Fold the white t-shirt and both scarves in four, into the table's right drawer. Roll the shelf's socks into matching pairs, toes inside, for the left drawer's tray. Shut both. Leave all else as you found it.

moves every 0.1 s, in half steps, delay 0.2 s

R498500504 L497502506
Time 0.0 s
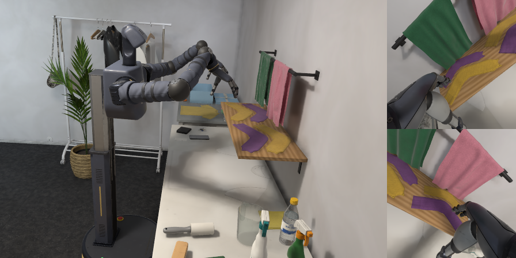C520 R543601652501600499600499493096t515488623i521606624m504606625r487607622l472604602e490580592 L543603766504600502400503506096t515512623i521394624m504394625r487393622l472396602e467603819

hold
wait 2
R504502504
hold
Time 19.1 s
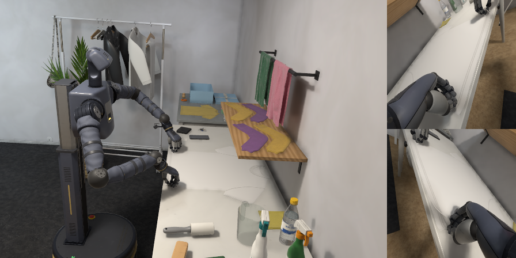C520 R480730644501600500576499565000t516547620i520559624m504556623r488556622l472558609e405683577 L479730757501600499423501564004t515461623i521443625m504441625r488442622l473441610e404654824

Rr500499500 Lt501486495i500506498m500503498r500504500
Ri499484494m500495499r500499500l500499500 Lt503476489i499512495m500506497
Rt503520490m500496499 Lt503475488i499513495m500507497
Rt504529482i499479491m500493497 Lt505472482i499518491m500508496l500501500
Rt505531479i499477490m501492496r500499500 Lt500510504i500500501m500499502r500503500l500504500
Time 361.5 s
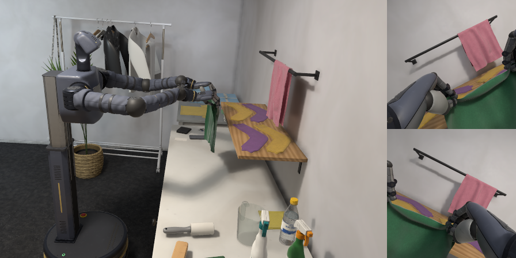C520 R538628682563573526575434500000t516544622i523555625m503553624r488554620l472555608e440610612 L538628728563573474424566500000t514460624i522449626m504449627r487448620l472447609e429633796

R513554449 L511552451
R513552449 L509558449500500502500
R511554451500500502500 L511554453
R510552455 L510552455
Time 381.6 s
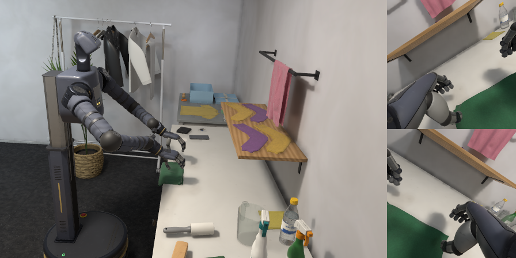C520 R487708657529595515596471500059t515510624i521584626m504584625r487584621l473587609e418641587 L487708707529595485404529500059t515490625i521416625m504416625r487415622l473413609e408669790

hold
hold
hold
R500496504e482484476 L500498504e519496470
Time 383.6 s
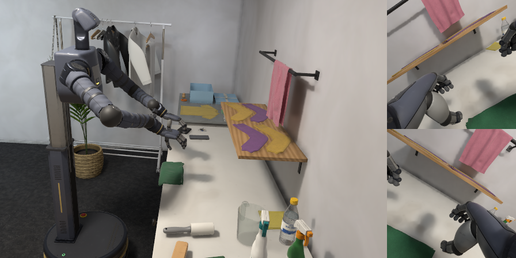C520 R488676657529595515596471500059t515510624i521584626m504584625r487584621l473587609e418610587 L487676707529595485404529500059t515490625i521416625m504416625r487415622l473413609e408638791

R502460504e477450472 L502460504e520466464
R502466504e476454474 L500468504e518470462
R502476502e476458474 L500480502e516474459
R500490502e476474474 L500492502e518488460
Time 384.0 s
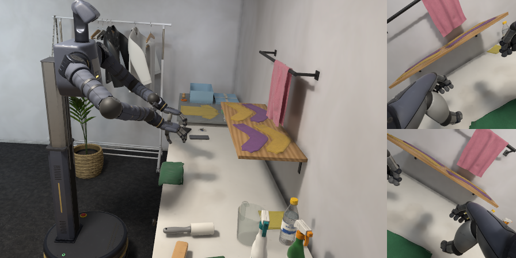C520 R488667657529595515596471500059t515510624i521584626m504584625r487584621l473587609e418601587 L487667708529595485404529500059t515490625i521416625m504416625r487415622l473413609e408629792

R500500504
L502504504
hold
hold
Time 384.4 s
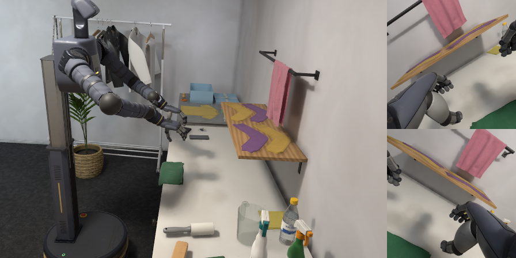C520 R488666657529595515596471500059t515510624i521584626m504584625r487584621l473587609e418599588 L487666707529595485404529500059t515490625i521416625m504416625r487415622l473413609e408626791

R518466526501500492500 L516468526499500492500
R532434547503498486500i500501500m500501500r500501500 L532434547498502482500t500501500i500499500l500499500
R538418560506498484500e507472493 L539420558496502480500
R537418558503498486500 L537422558494502479500
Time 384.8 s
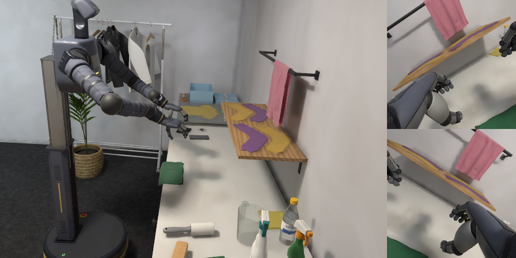C520 R491659662533593517594466501060t515509624i521584626m504584625r487585621l473587609e421598590 L491658711535592484406535500060t515490625i521416625m504416625r487415622l473413609e407624795

R535416554504498484500 L537420554494502479500e522474506
R534418547506498484500t500499500 L534420547496502480500m500499500r500499500e524474504
R532418541506498484500 L532418543496502480500e524478498
R532414539506498484500 L530418539496502482500e523482494
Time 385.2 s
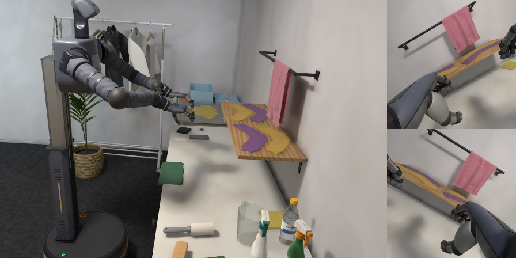C520 R499641673543588520590456501060t515509624i521585626m504585625r487585621l473587609e427593595 L499640722548585480413549500060t515491625i521415625m504416625r487415622l473412609e407616804

R529414537506498484500 L529418537496502480500e527482491
R527414533503498486500m500501500l500501500 L525418535496502480500t500501500
R525412529503498488500 L523418530496500482500
R526410525503498488500e491458469 L522416522498500484500
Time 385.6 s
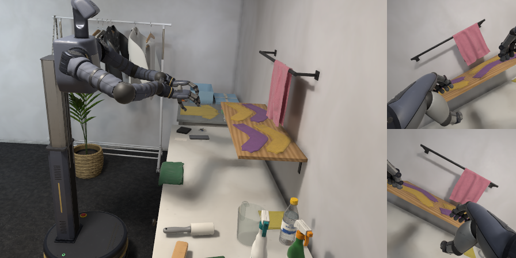C520 R506622680552582523584446501061t515509624i521585626m504585625r487585621l473587609e432587600 L505621729560577477421561500061t515491625i521415625m504415625r487414622l473412609e406610810

R524410522503500490500e491456469 L520416518499500486500
R522408522501500492500e491456471 L520412518499500488500
R522408520501500492500e491454473 L520412520499500488500
R520406520501500492500e489452471 L518412520499500488500
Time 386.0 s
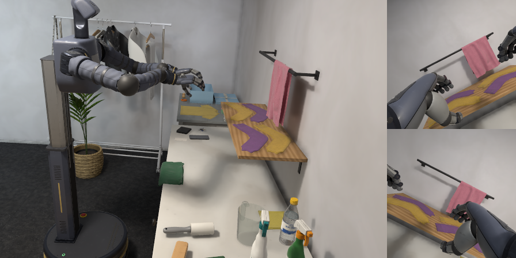C520 R511601684558578525580440500061t515509624i521585626m504585625r487585621l473588609e435578603 L510601733567570476428569499062t515492625i521415625m504415625r487414622l473412609e408604812

R518404520501498492500e487454469 L516412520499500488500
R518402518501498494500e485456468 L515410515499500488500e545488470
R519402514501500494500e483456468 L515410513499500488500e553464467
R517400512501500492500e481454466 L513408509501500488500
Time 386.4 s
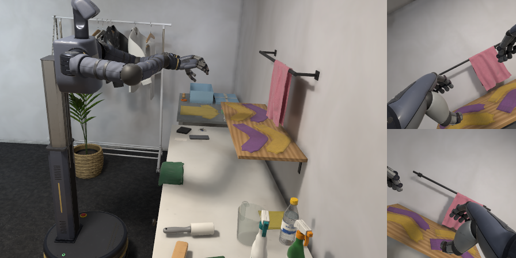C520 R515580688562574526577436501061t515509624i521585626m504585625r487585621l473588609e438568607 L514581736574563476435576499062t515492625i521415625m504415625r487414622l473412609e412597813

R515402510501500492500 L511408509501500488500
R513406507501500494500 L509414509499500490500
R508440505500500496500 L507446507499500494500
hold
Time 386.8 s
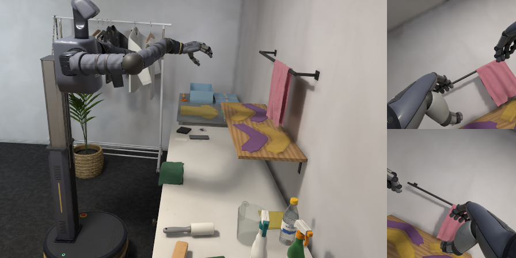C520 R518558689565571526574432500061t515509624i521585626m504585625r487585621l473588609e438557610 L516560737579557476441581500062t515492625i521415625m504415625r487414622l473412609e416589812

R504502504
hold
L501506506
hold
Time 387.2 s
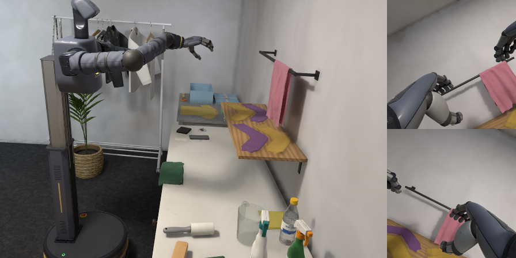C520 R518556689566570526573432500062t515509624i521585626m504586625r487585621l473588609e438556611 L516558737579556476442581500062t515492625i521415625m504415625r487414622l473412609e417588812

B500500497
B501500490
B502500479
R504502498 L504504500 B503500468
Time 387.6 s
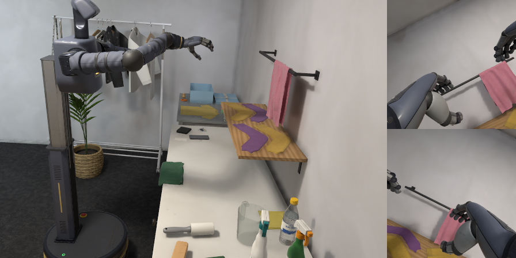C520 R518556688566570526573432499062t515509624i521585626m504586625r487585621l473588609e437556610 L517558735579556475442581500062t515492625i521415625m504415625r487414622l473412609e418588811

R504504496 B503500457
R502502496 L504504496 B504500448
R500502498 B505500440
B505500433
